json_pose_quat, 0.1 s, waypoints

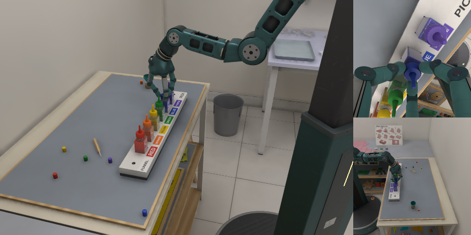R 430 302 116, -4 -4 -100, -67 -74 6, 26, tips 0 -21 152, 19 11 152, -18 10 152. Base. Camera -580 732 706, 76 -36 -54, -43 -90 -1
{"arm": {"position": [0.430, 0.302, 0.116], "rotation": [0.027, 0.932, -0.361, -0.012], "gripper": 0.026, "thumb": [0.000, -0.021, 0.152], "index": [0.019, 0.011, 0.152], "middle": [-0.018, 0.010, 0.152]}, "base": [0.000, 0.000, 0.000]}

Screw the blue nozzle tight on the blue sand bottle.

{"arm": {"position": [0.429, 0.303, 0.115], "rotation": [0.035, 0.975, -0.219, -0.007], "gripper": 0.030, "thumb": [0.000, -0.023, 0.152], "index": [0.021, 0.012, 0.152], "middle": [-0.021, 0.012, 0.152]}}
